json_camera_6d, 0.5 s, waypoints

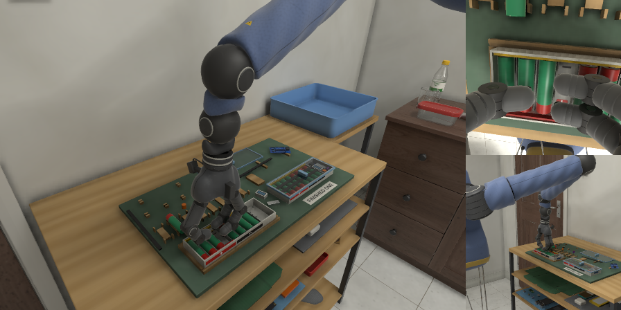R -45 177 642, -8 90 43, 72 -25 64, 16, tips 0 -20 158, 15 19 160, -15 19 160. Base. Camera 520, 1 -87 -50
{"arm": {"position": [-0.045, 0.177, 0.642], "rotation": [-0.685, -0.366, 0.631, 0.725, -0.248, 0.643], "gripper": 0.016, "thumb": [0.000, -0.020, 0.158], "index": [0.015, 0.019, 0.160], "middle": [-0.015, 0.019, 0.160]}, "base": [0.000, 0.000, 0.000]}

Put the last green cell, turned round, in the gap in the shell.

{"arm": {"position": [-0.127, 0.143, 0.672], "rotation": [-0.684, -0.363, 0.632, 0.727, -0.407, 0.553], "gripper": 0.016, "thumb": [0.000, -0.020, 0.158], "index": [0.015, 0.018, 0.160], "middle": [-0.015, 0.019, 0.160]}, "base": [0.000, 0.000, 0.000]}
